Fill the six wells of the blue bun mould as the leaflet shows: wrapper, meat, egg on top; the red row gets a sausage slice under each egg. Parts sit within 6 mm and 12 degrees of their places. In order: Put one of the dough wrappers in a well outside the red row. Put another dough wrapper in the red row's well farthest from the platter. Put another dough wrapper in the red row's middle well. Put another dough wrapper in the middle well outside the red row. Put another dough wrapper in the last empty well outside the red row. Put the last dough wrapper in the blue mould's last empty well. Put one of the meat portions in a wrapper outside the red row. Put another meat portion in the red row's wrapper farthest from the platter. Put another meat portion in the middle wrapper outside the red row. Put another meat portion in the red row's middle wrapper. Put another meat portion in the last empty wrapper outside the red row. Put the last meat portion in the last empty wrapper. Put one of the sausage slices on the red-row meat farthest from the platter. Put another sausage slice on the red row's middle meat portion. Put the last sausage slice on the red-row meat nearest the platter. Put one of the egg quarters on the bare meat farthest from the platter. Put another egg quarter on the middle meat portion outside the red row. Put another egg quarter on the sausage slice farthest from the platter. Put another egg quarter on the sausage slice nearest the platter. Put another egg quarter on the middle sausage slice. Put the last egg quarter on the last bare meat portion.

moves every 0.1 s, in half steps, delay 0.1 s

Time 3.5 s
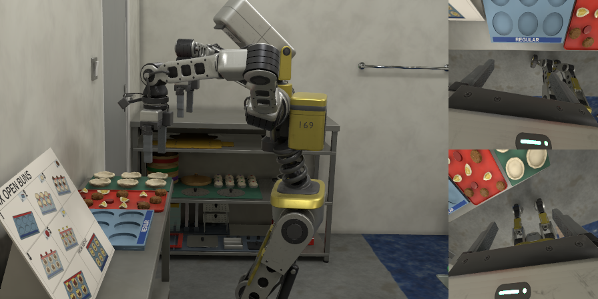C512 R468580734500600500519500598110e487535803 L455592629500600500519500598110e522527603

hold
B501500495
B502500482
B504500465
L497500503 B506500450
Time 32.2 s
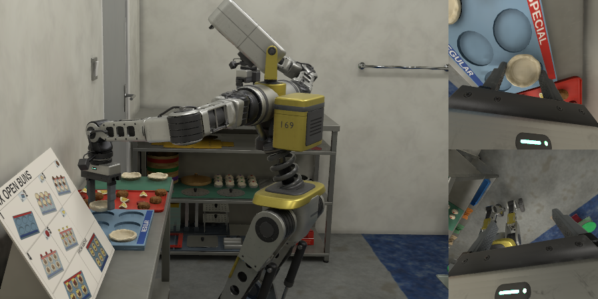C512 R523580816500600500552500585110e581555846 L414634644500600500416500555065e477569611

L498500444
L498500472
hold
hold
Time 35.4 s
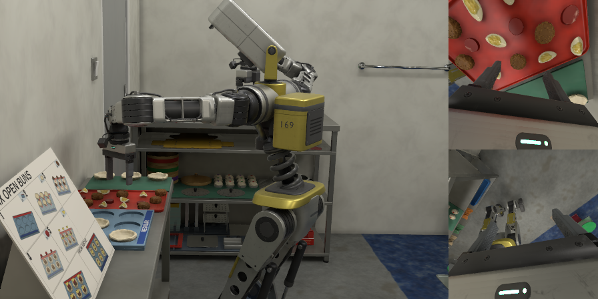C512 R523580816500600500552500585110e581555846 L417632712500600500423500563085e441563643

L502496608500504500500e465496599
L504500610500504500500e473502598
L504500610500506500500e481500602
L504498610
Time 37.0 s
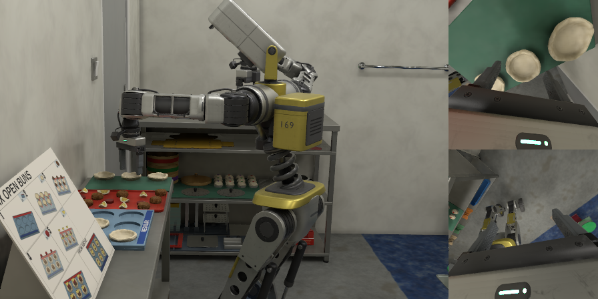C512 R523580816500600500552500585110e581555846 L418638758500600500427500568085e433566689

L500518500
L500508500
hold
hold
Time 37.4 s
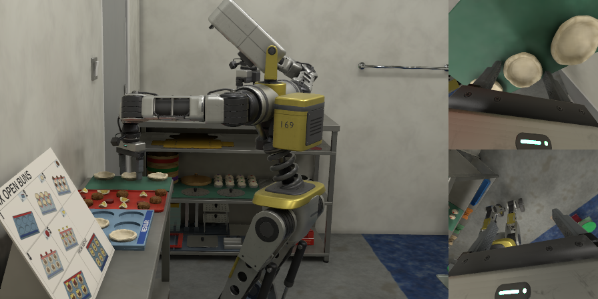C512 R523580816500600500552500585110e581555846 L418641758500600500427500568085e433569690

L500500500500500500479
hold
hold
hold
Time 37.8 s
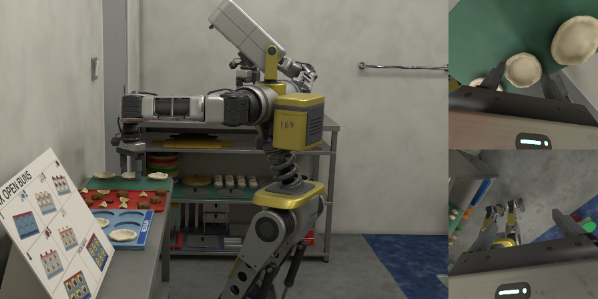C512 R523580816500600500552500585110e581555846 L418641758500600500427500568070e433569690

hold
hold
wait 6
L500496500
L500474498e498480496
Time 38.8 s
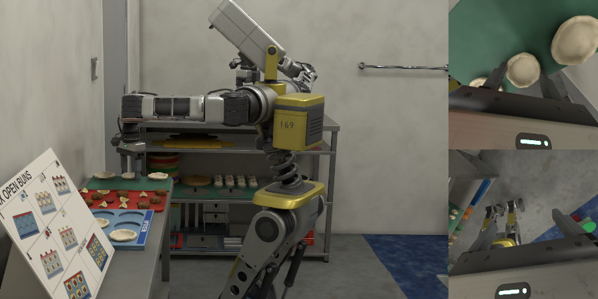C512 R523580816500600500552500585110e581555846 L418641758500600500427500568065e433569690

L501454488
L506458451
L512476413
L514492393
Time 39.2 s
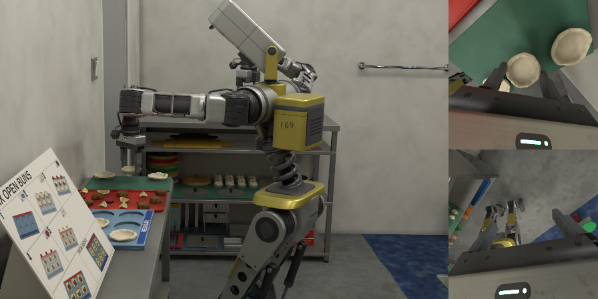C512 R523580816500600500552500585110e581555846 L419634751500600500427500568065e432564684

L514498389
L514502389e520492392
L514502389
L516500391
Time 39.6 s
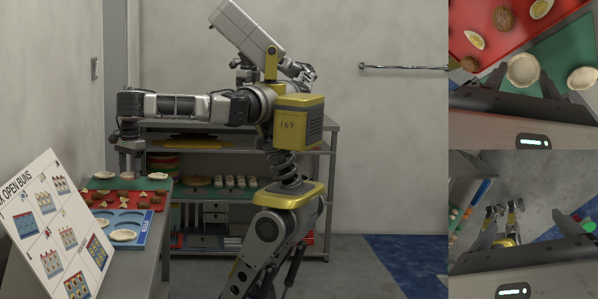C512 R523580816500600500552500585110e581555846 L422633727499600500427499568065e434562660

L516502391
L514502391
L514502389
L516500389
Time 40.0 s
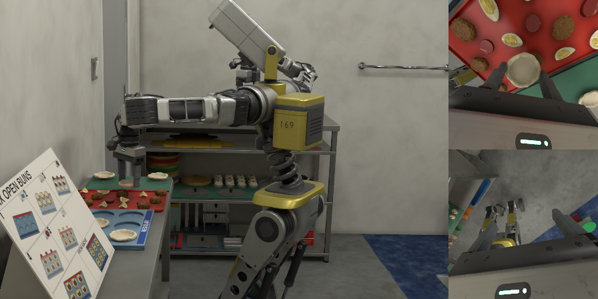C512 R523580816500600500552500585110e581555846 L425633703499600500427499568065e445564638

L516500391
L514500393
L514502391
L514502391
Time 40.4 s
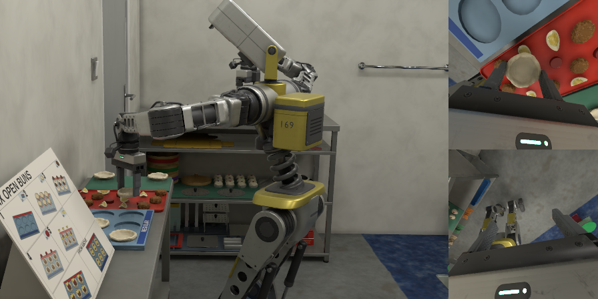C512 R523580816500600500552500585110e581555846 L429634678500600500427499568065e463566619

L514502391e597520455
L516502391
L516500391
L514500391
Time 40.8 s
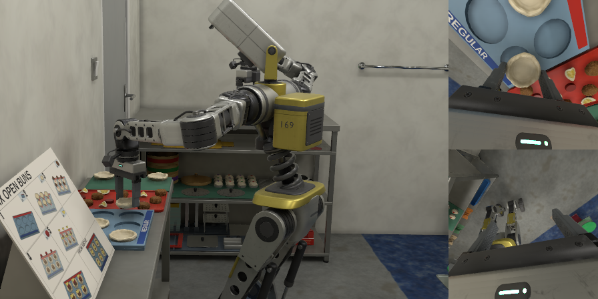C512 R523580816500600500552500585110e581555846 L432634654500600500427499568065e484570608

L512502395e569510489
L510502419
L508500447
L502498474
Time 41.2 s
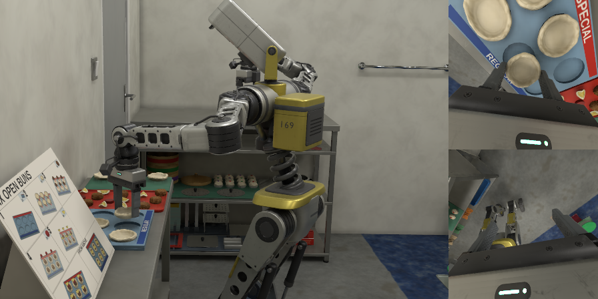C512 R523580816500600500552500585110e581555846 L435634634500600500427500568065e500572605

hold
L500500500
hold
L500504500
L500518502
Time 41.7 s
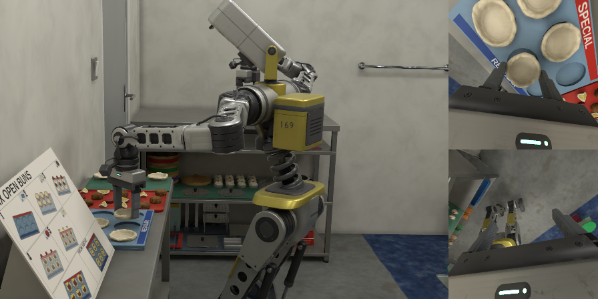C512 R523580816500600500552500585110e581555846 L435634632500600500427500568065e502572605

L502532502500500498500
L502532500
L500524500
L500514500
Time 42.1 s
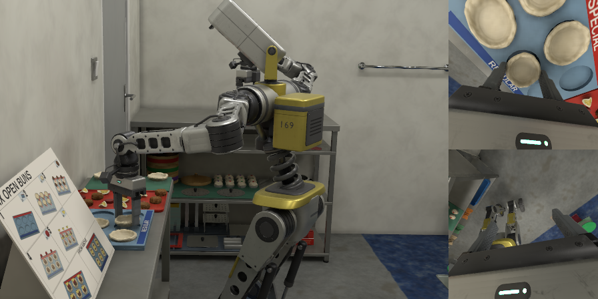C512 R523580816500600500552500585110e581555846 L435640632501600500427501568065e501571605

L500506500500500502520
L500502500
hold
hold
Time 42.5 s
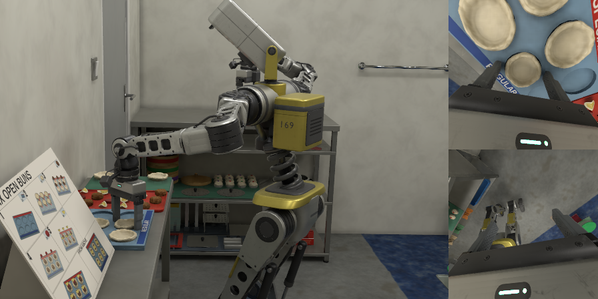C512 R523580816500600500552500585110e581555846 L435642632500600500427500568085e500571605

L500496500
L500476504e506504500
L501456514e504504500
L502460550e486500501
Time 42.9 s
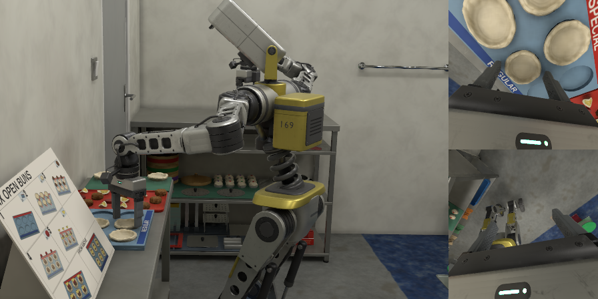C512 R523580816500600500552500585110e581555846 L435638633500600500427500568085e501572605

L505476590e458496505
L506490608e442496508
L506496610e431496513
L506498610
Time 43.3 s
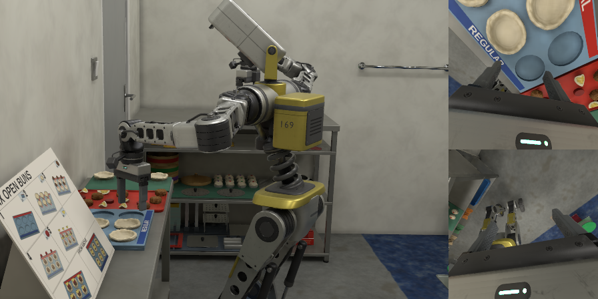C512 R523580816500600500552500585110e581555846 L436633652500600499427500568085e494571606

L506498610
L506498610
L506498610
L508500610
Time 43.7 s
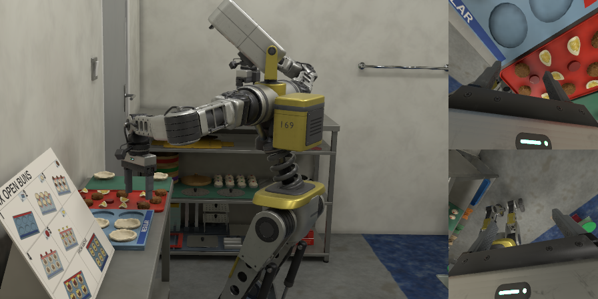C512 R523580816500600500552500585110e581555846 L438633676500600499427500568085e474568612

L506498610
L506498610e408480585
L506498610e415478592
L506498610e423482604
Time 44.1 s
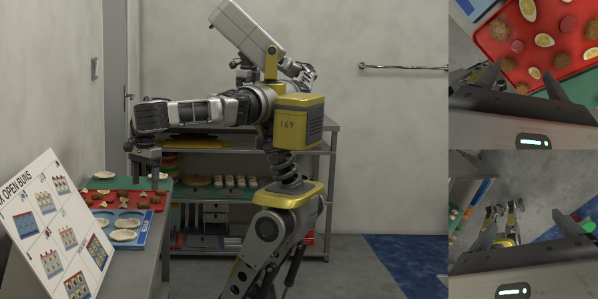C512 R523580816500600500552500585110e581554846 L439633701500600499427500568085e452565628

L506498610e436490605
L506498610e448490606
L506496610
L506496612
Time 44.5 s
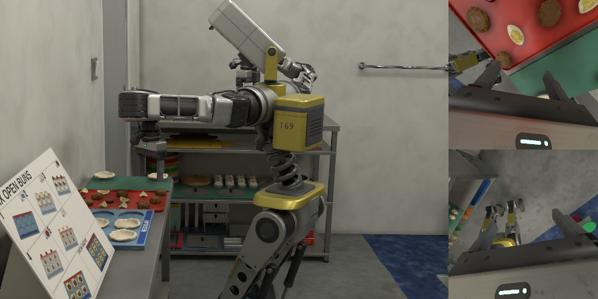C512 R523580816500600500552500585110e581555846 L440632725500600499427501568085e437562652

L506498612
L506500610
L506498604
L504498580e502500576
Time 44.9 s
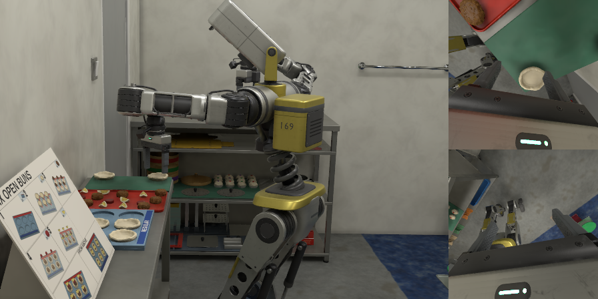C512 R523580816500600500552500585110e581555846 L442632749500600499427501568085e432562677

L502500552e504498548
L500500526e504498526
Re498504500
hold
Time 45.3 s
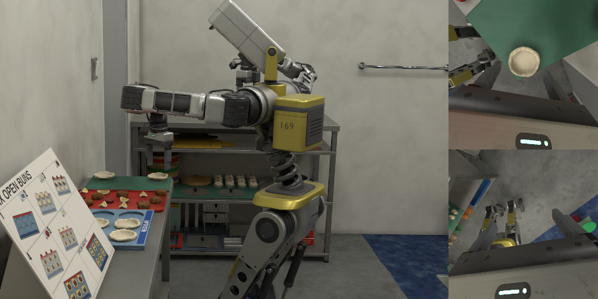C512 R523580816500600500552500585110e581555846 L443632759500600499427500568085e433562690

hold
hold
hold
hold
L498500498
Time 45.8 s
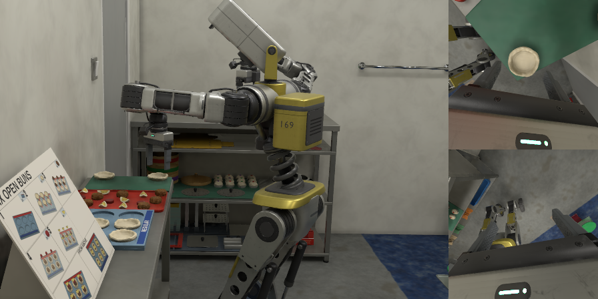C512 R523580816500600500552500585110e581555846 L442632759500600500427500568085e433561690

hold
L498500500
hold
hold
L500524500
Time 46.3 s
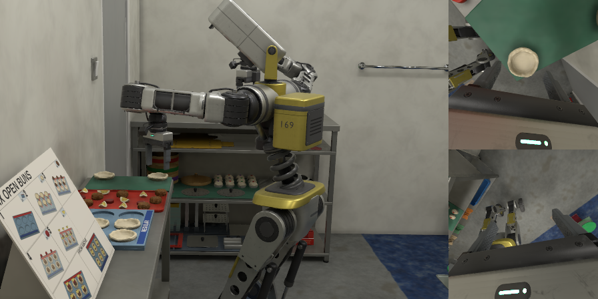C512 R523580816500600500552500585110e581555846 L442632759500600500427500568085e433561689

L500546500
L500546500
L500532502
L502520500
